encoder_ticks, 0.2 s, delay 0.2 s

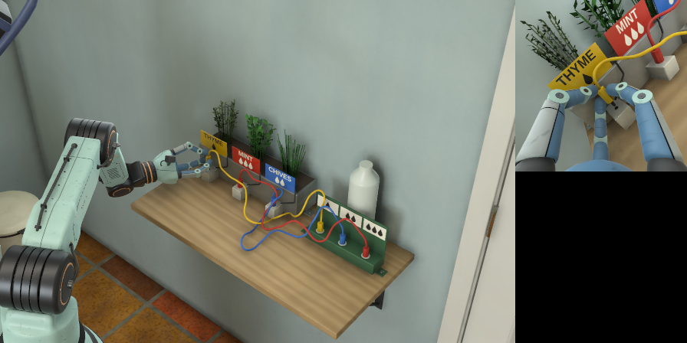R joints -55 73 73 -117 80 -51, 545 460 74, 99 -12 0, -4 -37 -93, 13, tips 0 -14 145, 14 9 147, -12 5 144. Torso joints 292. Base. Camera -115 -1028 1290, 38 69 -62, 87 -49 0
1420,2873,2877,714,2962,1464,13,0,-14,145,14,9,147,-12,5,144,292,0,0,2048

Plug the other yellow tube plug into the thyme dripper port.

1425,2896,2856,700,2967,1460,0,0,-11,144,5,4,143,-9,4,143,292,0,0,2048
